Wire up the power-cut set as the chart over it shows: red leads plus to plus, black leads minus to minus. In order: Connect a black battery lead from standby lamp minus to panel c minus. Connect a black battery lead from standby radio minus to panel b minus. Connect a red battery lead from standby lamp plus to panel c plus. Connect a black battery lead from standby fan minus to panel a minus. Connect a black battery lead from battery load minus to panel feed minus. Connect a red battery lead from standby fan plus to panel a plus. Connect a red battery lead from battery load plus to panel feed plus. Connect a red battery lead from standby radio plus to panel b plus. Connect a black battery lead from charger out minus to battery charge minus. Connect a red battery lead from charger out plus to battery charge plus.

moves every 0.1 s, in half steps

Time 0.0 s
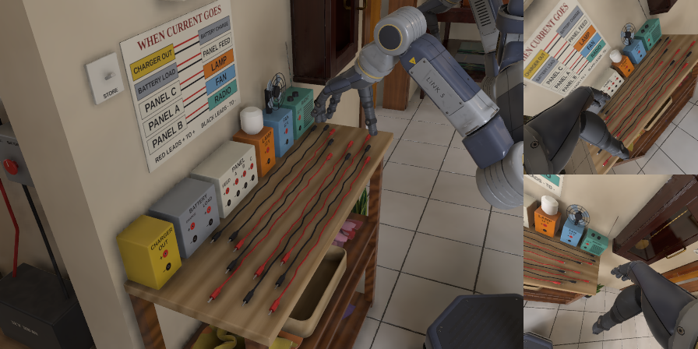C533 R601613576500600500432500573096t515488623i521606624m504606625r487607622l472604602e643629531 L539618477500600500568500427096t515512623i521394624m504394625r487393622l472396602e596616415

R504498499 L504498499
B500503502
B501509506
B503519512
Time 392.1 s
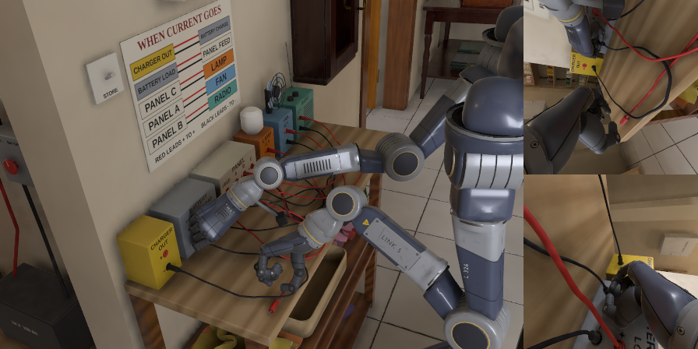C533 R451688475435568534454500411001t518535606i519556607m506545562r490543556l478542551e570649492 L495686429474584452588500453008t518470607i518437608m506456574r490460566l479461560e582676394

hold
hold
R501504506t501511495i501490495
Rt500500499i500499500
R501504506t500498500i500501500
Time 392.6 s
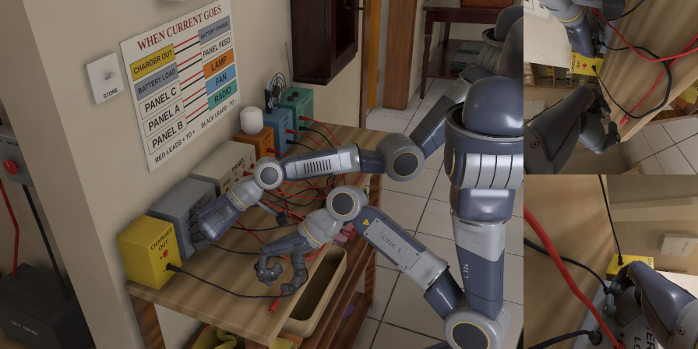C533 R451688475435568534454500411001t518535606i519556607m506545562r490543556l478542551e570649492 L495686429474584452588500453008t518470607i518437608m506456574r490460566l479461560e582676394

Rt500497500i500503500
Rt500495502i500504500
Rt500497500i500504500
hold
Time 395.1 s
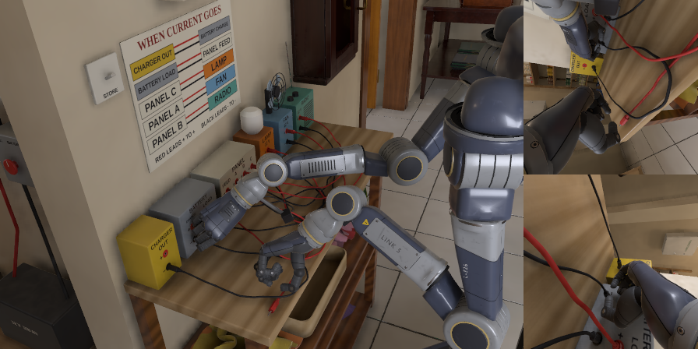C533 R454687473438572533454500411008t518531606i518563607m506544574r490541566l479539560e572652491 L495686429474584452588500453008t518470607i518437608m506456574r490460566l479461560e582676393

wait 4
R503502501502500504500
R501506502503500505500
R500508500
R500508500501500502500
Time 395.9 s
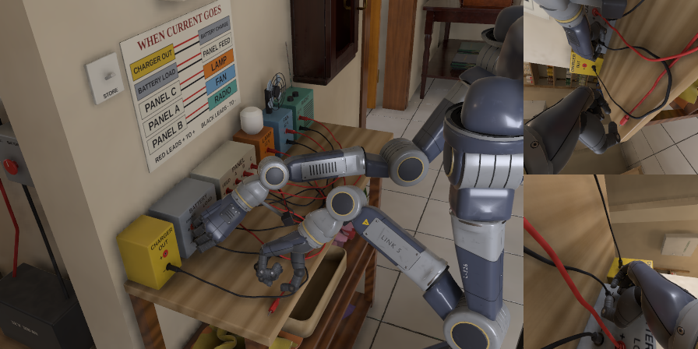C533 R454688473437570533454501411008t518531606i518563607m506544574r490541566l479539560e573652491 L495686429474584452588500453008t518470607i518437608m506456574r490460566l479461560e582676393

R501504502
R503502501
hold
R503500501
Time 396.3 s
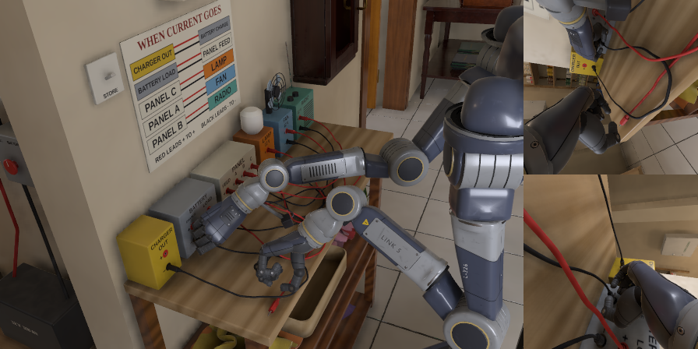C533 R454689473437570534454501411008t518531606i518563607m506544574r490541566l479539560e573652491 L495686429474584452588500453008t518470607i518437608m506456574r490460566l479461560e582676393

hold
hold
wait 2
Rt500505500i501496500
hold
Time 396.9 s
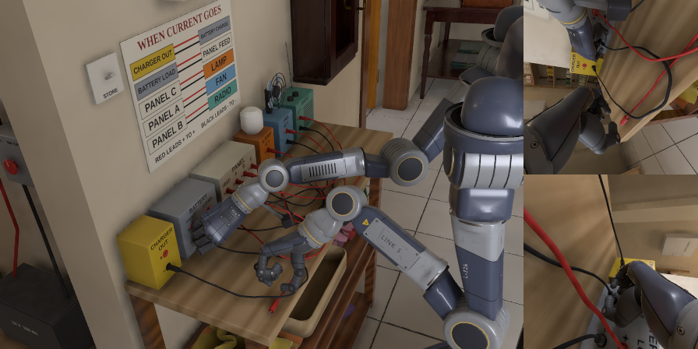C533 R454689473437570534454501411005t518533606i518562608m506544574r490541566l479539560e573652491 L495686429474584452588500453008t518470607i518437608m506456574r490460566l479461560e582676393

Ri500495500
Ri500495500
Rt499496500
Rt499497500i500499500
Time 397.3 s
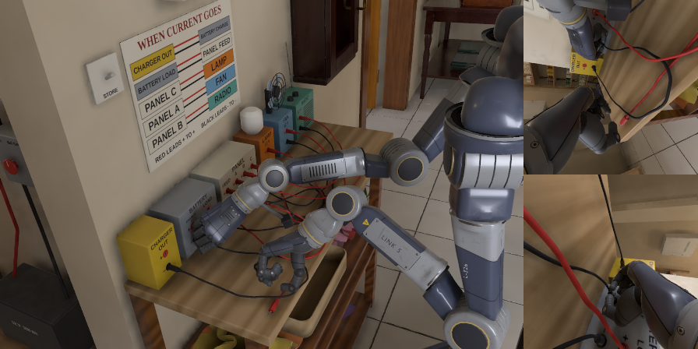C533 R454689473437570534454500411002t518533606i518557608m506544574r490541566l479539560e573652491 L495686429474584452588500453008t518470607i518437608m506456574r490460566l479461560e582676393

Rt500506496i501494496m500500498r500500499l500500499
Rt502516492i503487491m500500497r500500497l500500497
Rt503520489i504483488m500500497l501500497
Rm500500497r500500497
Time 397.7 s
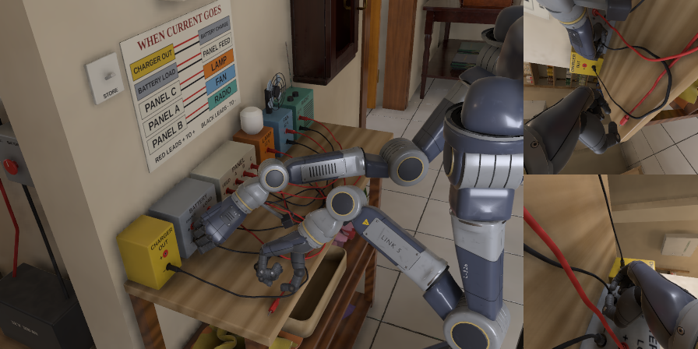C533 R454689473437570534454501411001t518534606i519557607m507544571r490540563l479539557e573652491 L495686429474584452588500453008t518470607i518437608m506456574r490460566l479461560e582676393

Rt502521488i504481488m500500497r500500497l501501497
Rt502521487m500500497
R499498503499500503500m500500497r500500497l500500498
R494496510500500504500i504482487m500500497r499500497l500500498
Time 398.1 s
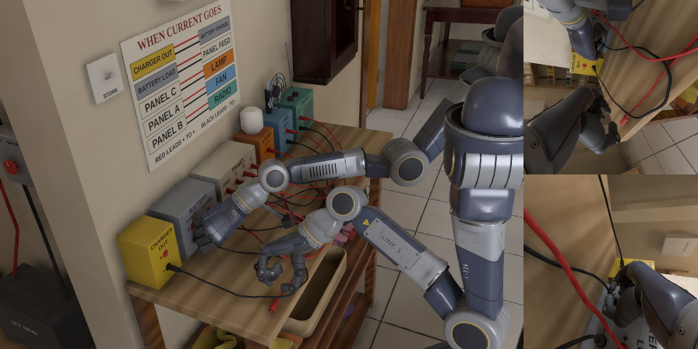C533 R454689473436569533454500411001t518534607i519556608m507544567r491540560l479539554e573652491 L495685428474584452588500453008t518470607i518437608m506456574r490460566l479461560e582676393

R488496515
R482494518m500500497r500501498l500501498
R481494519
R480496522
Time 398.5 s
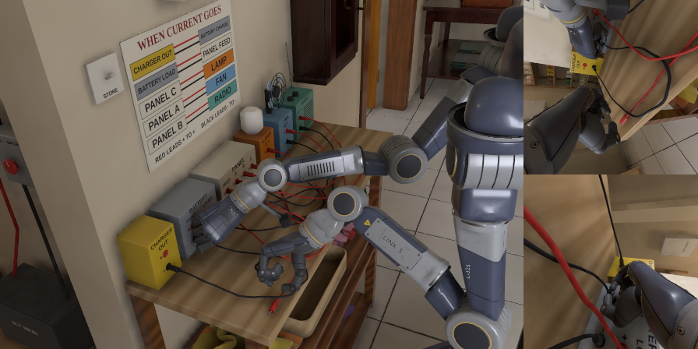C533 R453689474436569533454500411001t522533607i519555606m507544564r490541557l479540552e571651491 L496685428474584452588501453008t518470607i518437608m506456574r490460566l479461560e582676394

R480496522i503483490m500501498r499501499l500501499
hold
R482494521
R483496520r500501499
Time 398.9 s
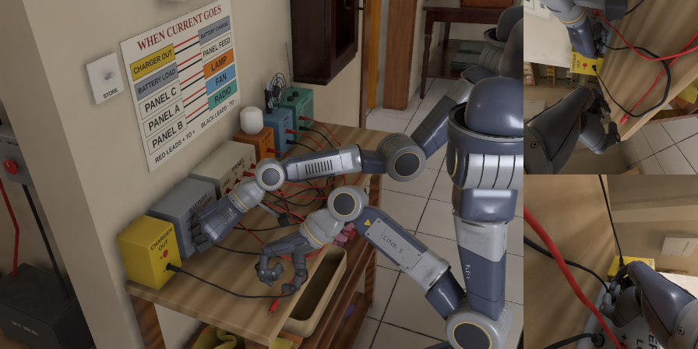C533 R451688474436569533454500411002t523534606i520556606m507545562r490542557l478541551e570649492 L496685428474584452588501453008t518470607i518437608m506456574r490460566l479461560e582676394

R487496518
R497498511
R497500508
hold
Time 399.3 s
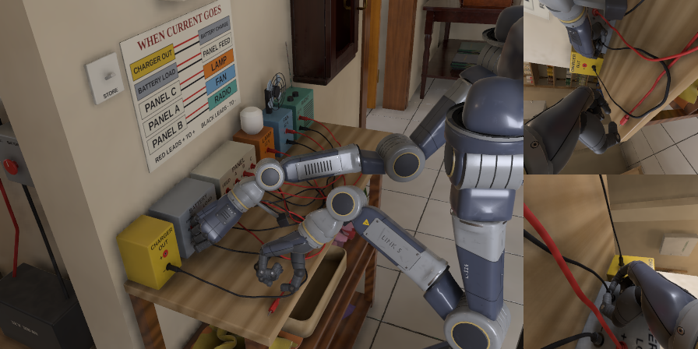C533 R451688475435569533454500411001t523534607i519556607m507545562r490542556l478541551e570650492 L495685429474584452588500453008t518470607i518437608m506456574r490460566l479461560e582676394

hold
hold
R497500508t498516491i502486492
R501498506t499506497i501495497
R502498504t500499500i500501500 L500500500
